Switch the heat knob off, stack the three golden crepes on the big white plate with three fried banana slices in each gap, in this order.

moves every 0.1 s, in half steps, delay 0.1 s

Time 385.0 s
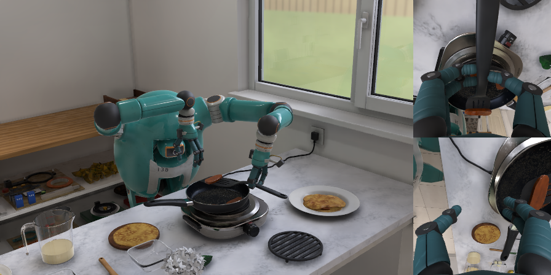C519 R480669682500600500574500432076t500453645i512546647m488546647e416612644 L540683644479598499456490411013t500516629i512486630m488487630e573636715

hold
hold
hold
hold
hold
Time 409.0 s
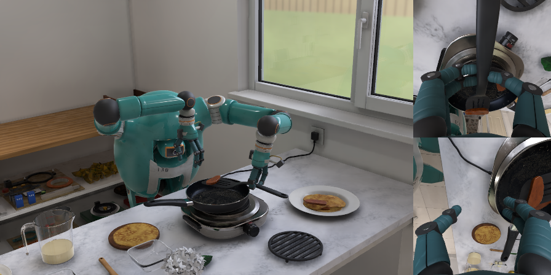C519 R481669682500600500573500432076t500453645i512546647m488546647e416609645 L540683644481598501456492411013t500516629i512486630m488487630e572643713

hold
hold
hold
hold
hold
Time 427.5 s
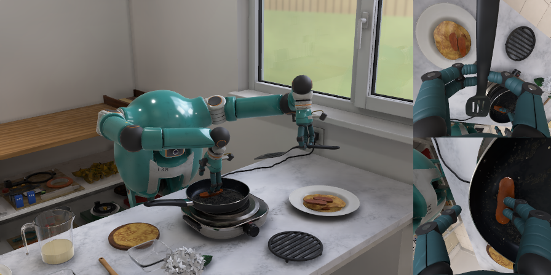C519 R498688674478589540544545422076t500453645i512546646m488546647e436634645 L587656664503597477449482416013t500516629i512486630m488487630e587634742

L496498493
R501502502
L501500502500500500500
L500500500
Rm500501499
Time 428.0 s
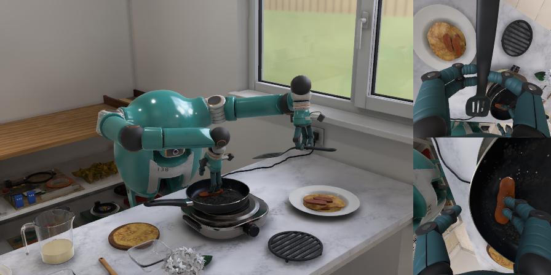C519 R498688675478589540543545422075t500453645i512546646m488545647e436633645 L586656662502597477445482418013t500516629i512486630m488487630e587633742

hold
hold
hold
hold
hold
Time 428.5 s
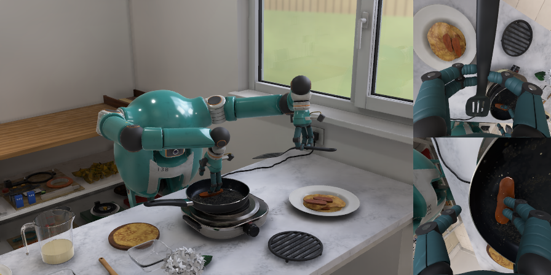C519 R498688675478589540544545422075t500453645i512546646m488546646e436634645 L586656662502597477445482418013t500516629i512486630m488487630e587634742

hold
hold
hold
Rm500501501
hold
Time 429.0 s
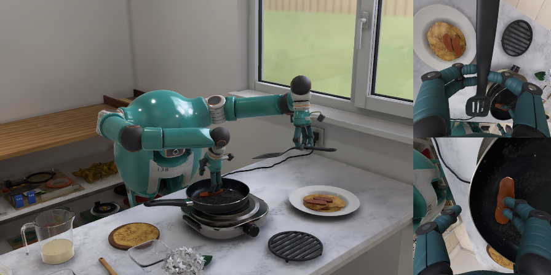C519 R498688675478589540544545422075t500453645i512546646m488546646e436634645 L586656662502597477445482418013t500516629i512486630m488487630e587634742

hold
hold
hold
hold
hold
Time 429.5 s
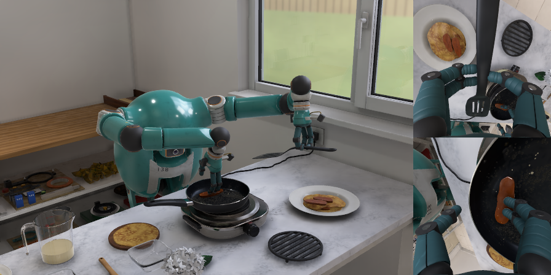C519 R498688675478589540544545422075t500453645i512546646m488546647e436633645 L586656662502597477445482418013t500516629i512486630m488487630e587634742

hold
Rm500502500
Ri500500501
hold
hold
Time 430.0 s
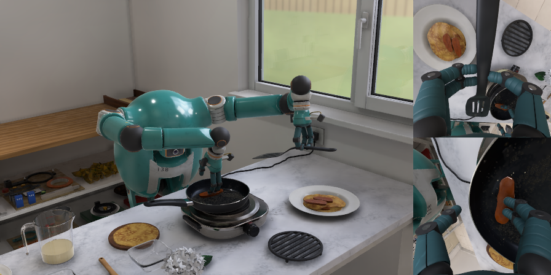C519 R498688675478589540544545422075t500453645i512546647m488546647e436633645 L586656662502597477445482418013t500516629i512486630m488487630e587634742

hold
Ri500501500
Rm500502499 Lt500485490i500513493m500511495
hold
Ri500501499
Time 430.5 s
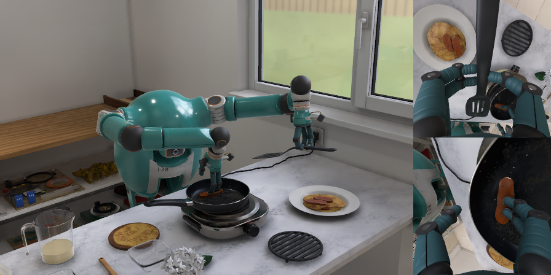C519 R498688675478589540544545422075t500453645i512545647m488546646e436633645 L586656662502597477445482418013t500516629i512486630m488487630e587634742

hold
hold
hold
Ri500501500m500501501
hold
